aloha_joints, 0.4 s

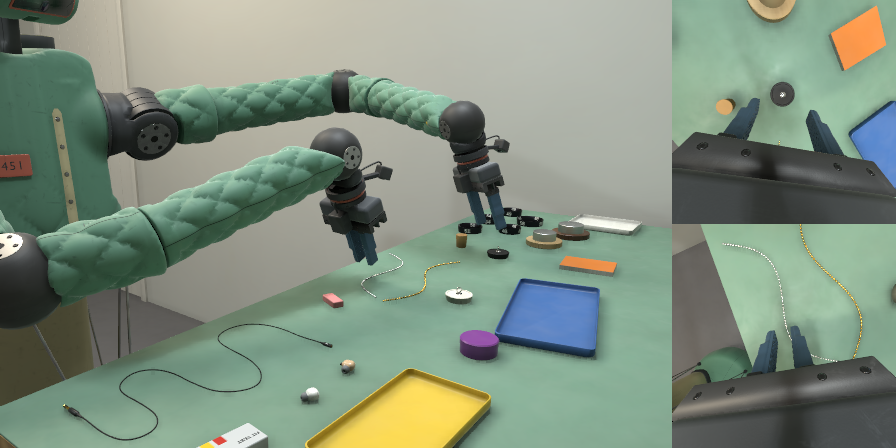R joints 73 -7 -75 87 -106 83 -6, 617 430 46, -4 37 -93, 99 11 0, 20. L joints -26 99 22 104 -101 76 -93, 681 719 78, 21 24 -95, 91 -41 10, 66. Torso joints 520. Camera 1353 -264 349, -74 63 -23, 65 76 -1
[-0.462, 1.724, 0.378, 1.816, -1.770, 1.321, -1.623, 0.60, 1.274, -0.126, -1.311, 1.527, -1.853, 1.454, -0.107, 0.18, 0.520]

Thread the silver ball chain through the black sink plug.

[-0.506, 1.779, 0.347, 1.802, -1.798, 1.282, -1.742, 0.60, 1.274, -0.126, -1.311, 1.528, -1.854, 1.453, -0.106, 0.18, 0.520]
